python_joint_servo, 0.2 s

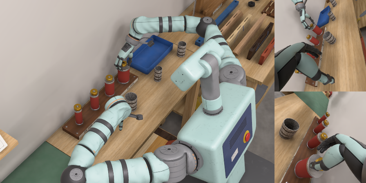R joints 97 69 -75 85 141 -70 -26, 602 -184 133, 0 0 -100, 25 97 0, 37, tips 11 13 105, 18 62 105, 4 63 105. L joints 87 75 -52 140 101 -77 62, 419 101 163, 0 0 -100, -65 76 0, 69, tips 12 2 104, 18 -80 106, 3 -80 106. Torso joints 132. Base. Camera -168 885 1350, 38 -58 -72, -82 -57 3
right.servo_j([1.689, 1.199, -1.304, 1.486, 2.467, -1.215, -0.452])
right.gripper.move(0.037)
right.move_thumb(0.011, 0.013, 0.105)
right.move_index(0.018, 0.062, 0.105)
right.move_middle(0.004, 0.063, 0.105)
left.servo_j([1.517, 1.317, -0.910, 2.443, 1.756, -1.344, 1.078])
left.gripper.move(0.069)
left.move_thumb(0.012, 0.002, 0.104)
left.move_index(0.018, -0.080, 0.106)
left.move_middle(0.003, -0.080, 0.106)
torso.move(0.132)
base.move(0.000, 0.000, 0.000)

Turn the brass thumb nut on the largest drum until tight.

right.servo_j([1.656, 1.259, -1.284, 1.515, 2.493, -1.234, -0.480])
right.gripper.move(0.032)
right.move_thumb(0.014, 0.018, 0.104)
left.servo_j([1.518, 1.314, -0.912, 2.440, 1.755, -1.346, 1.077])
left.move_middle(0.003, -0.080, 0.105)
